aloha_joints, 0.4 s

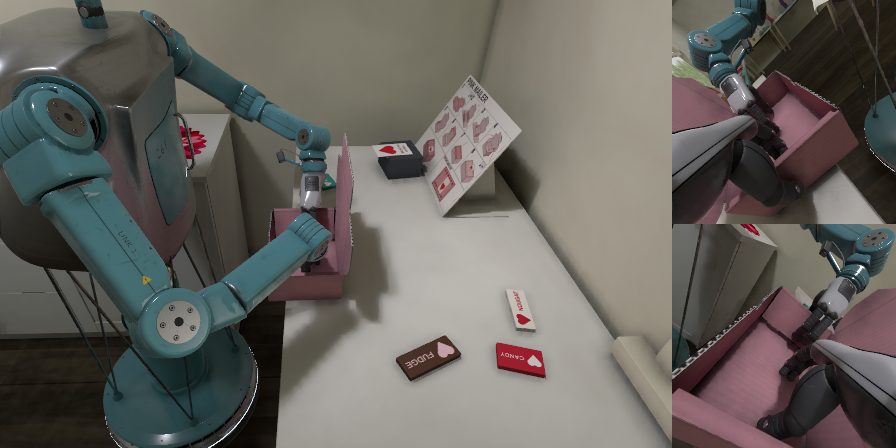R joints 38 32 -55 98 64 -60 -36, 417 -76 767, 0 1 -100, 16 99 1, 64, tips 16 5 124, 21 84 125, 4 86 125. L joints 46 33 -61 97 73 -62 -44, 417 75 785, 0 1 -100, 0 100 1, 37, tips 15 -21 124, 21 -71 124, 4 -74 124. Torso joints 296. Base. Camera 418 -768 1446, 6 79 -61, 100 -6 2
[0.808, 0.579, -1.058, 1.693, 1.275, -1.090, -0.759, 0.38, 0.015, -0.021, 0.124, 0.021, -0.071, 0.124, 0.004, -0.074, 0.124, 0.672, 0.563, -0.954, 1.718, 1.119, -1.051, -0.635, 0.67, 0.016, 0.005, 0.124, 0.021, 0.084, 0.125, 0.004, 0.086, 0.125, 0.296, 0.000, 0.000, 0.000]

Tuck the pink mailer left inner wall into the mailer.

[0.805, 0.580, -1.057, 1.683, 1.282, -1.085, -0.773, 0.01, 0.017, -0.046, 0.118, 0.021, -0.057, 0.122, 0.005, -0.066, 0.123, 0.661, 0.560, -0.960, 1.694, 1.120, -1.037, -0.656, 0.66, 0.015, 0.008, 0.124, 0.021, 0.086, 0.125, 0.004, 0.086, 0.125, 0.295, 0.000, 0.000, 0.000]
